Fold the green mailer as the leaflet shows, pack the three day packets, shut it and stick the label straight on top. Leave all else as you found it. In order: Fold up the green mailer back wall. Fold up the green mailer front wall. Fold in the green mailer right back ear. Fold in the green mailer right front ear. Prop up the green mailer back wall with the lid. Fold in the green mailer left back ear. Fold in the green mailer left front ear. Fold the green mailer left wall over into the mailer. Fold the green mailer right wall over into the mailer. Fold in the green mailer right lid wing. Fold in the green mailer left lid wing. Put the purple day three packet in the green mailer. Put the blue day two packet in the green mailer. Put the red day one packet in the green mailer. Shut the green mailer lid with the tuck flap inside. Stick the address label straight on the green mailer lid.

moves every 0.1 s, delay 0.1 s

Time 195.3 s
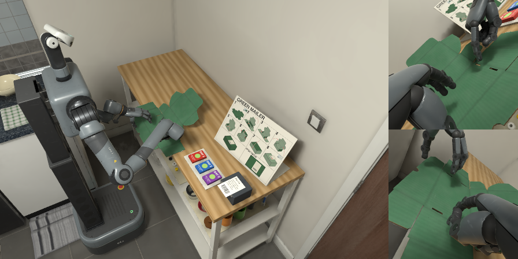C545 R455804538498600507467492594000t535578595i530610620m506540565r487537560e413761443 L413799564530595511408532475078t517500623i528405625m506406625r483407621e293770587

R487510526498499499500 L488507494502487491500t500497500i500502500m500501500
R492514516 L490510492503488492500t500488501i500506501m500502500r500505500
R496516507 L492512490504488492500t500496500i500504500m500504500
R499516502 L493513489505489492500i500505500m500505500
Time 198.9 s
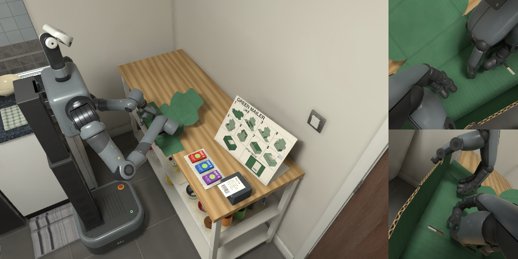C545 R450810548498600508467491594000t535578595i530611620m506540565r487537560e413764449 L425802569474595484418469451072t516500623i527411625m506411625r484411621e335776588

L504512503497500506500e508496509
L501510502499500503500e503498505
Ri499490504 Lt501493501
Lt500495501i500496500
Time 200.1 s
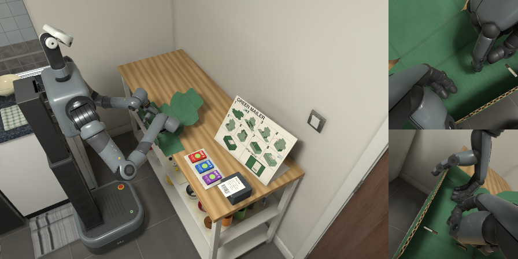C545 R454802544497599511468488594000t535578595i529602623m506540565r487537560e414761446 L426805569471594481419465452065t517494624i527414625m506412624r484411621e337775592

R543485472513506504500i501508497 Lt499499500i501490500
R545487472514506504500 Lt499499500m500495501
R545490472514506504500 L499509501499500503500i501489499
R543498476511505504500
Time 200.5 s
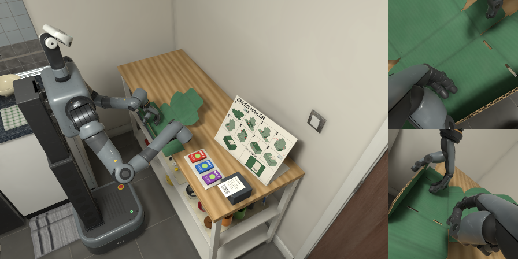C545 R470796533494595529477470592000t535578595i529609621m506540565r487537560e413760443 L426805569472594481420466452066t517495624i527414625m506412624r484411621e337774592

R542508481507504503500 Lt500499500i501488499
R539519487 Lm500495501
R535529491 Li501488499
R524534498 Lt500499500i501487499
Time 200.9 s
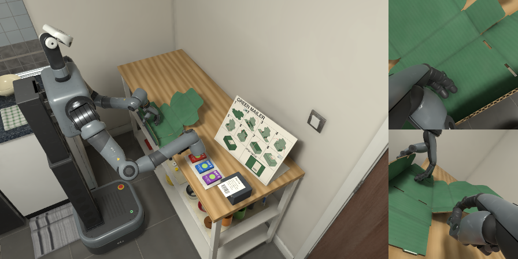C545 R488802525492592539482460590000t535578595i529610620m506540565r487537560e421758450 L426804569471594481420466451067t517496624i527413625m506411625r484411621e337774592

R511534504 Li501487498
R500528510 Li501486498
R494518516
R491508518 Li501486498
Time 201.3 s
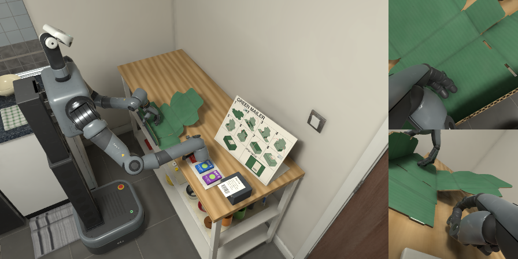C545 R489813529492592538482461590000t535578595i529610620m506540565r487537560e423760456 L426804569471594481420466451068t517496624i527413625m506411625r484411621e337774592

R490502517500501500500
R488495508499503500500 Li501485498m500495501
R487488498498505500500
R485484494497507500500
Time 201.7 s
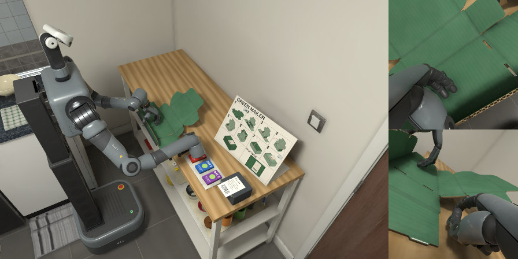C545 R484812533494593537484462591000t535578595i529610620m506540565r487537560e419762455 L426804569471594481420466452068t517496624i527412625m506411625r484411621e337774592

R484483496497508500500 Li502485497m500494500
R482484501497509500500
R481485506497509500500
R481487511496509500500 Li501485498m500495501
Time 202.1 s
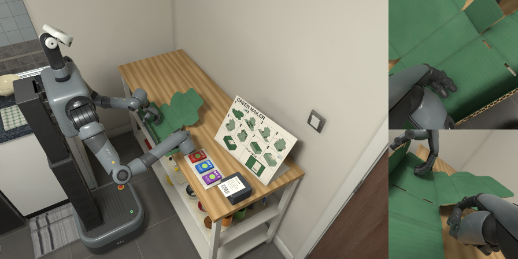C545 R476803531499594533498467594000t535578595i529609621m506540565r487537560e408763443 L426805569471594481420466452069t517496624i527411624m506410624r484411621e337774592

R482490514496509500500
R484493518497509500500i500501500
R486496522497509501500
R489500524496510501500i500502500 Li501487498
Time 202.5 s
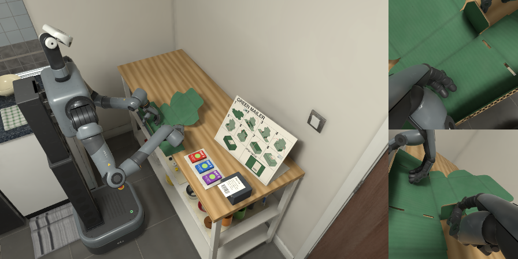C545 R468799538503596528511472595000t535578595i529609621m506540565r487537560e402765441 L426804569471594481420466451070t517496624i528410624m506410624r484411621e337774592

R492504525496510501500 Lm500496501
R494508524497509501500 Lt501498500
R496511522497509500500i500502499 Li501487499
R498513519496509500500i500503499 Li501488499m500497501
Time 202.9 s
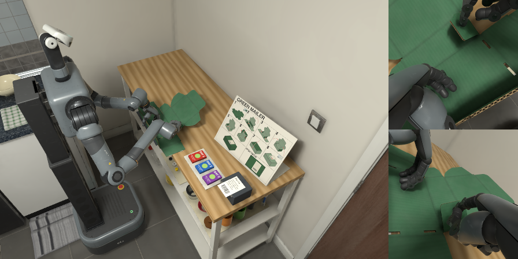C545 R465801546505597523523476594000t535578595i529610621m506540565r487537560e400768446 L426804569471594481420466451069t517496623i528410624m506410624r484411621e337774592

R499514517497508501500 Lt500499500
R500511512498505501500i500502499 Lm500497501
Ri500502499
R502503501
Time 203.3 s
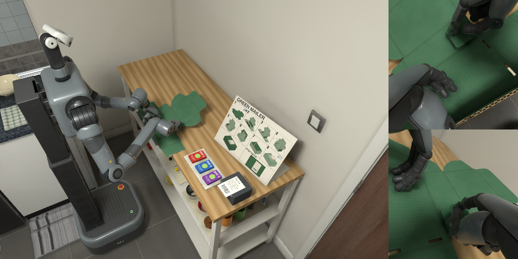C545 R464805552507598519532480592000t535578595i530613620m506540565r487537560e397772453 L426804569472594481419466452069t517496623i527410625m506410625r484411621e337774592

Ri500500499 Li501488498
R502502501
Ri500498500
R503502501i500497501
R504503502i500498501 Lt499499500m500497500
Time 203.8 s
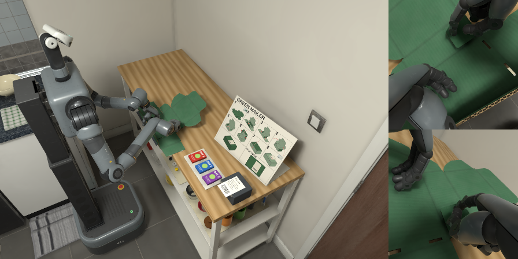C545 R464806552507598519532480593000t535578595i530612619m506540565r487537560e397772453 L426804569472594481419466452069t517496623i527410625m506410625r484411621e337774592

R504504502i500498501
Ri500497501 Lt499498501
Ri500497501
Ri500497501
